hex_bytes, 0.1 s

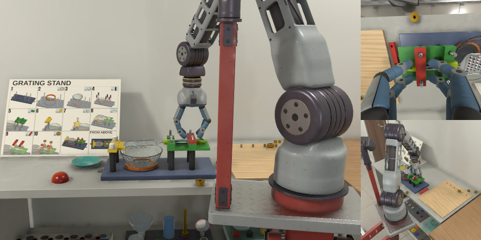R 37 314 1191, 0 100 0, -100 0 -5, 32, tips 19 -24 147, 18 23 146, -18 24 146, -18 -24 146. Base. Camera 1281, 0 22 97, 100 0 0

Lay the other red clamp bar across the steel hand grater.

8037B678D7E286F91C9BB8007DB8008008318008008318008007CD800800800800
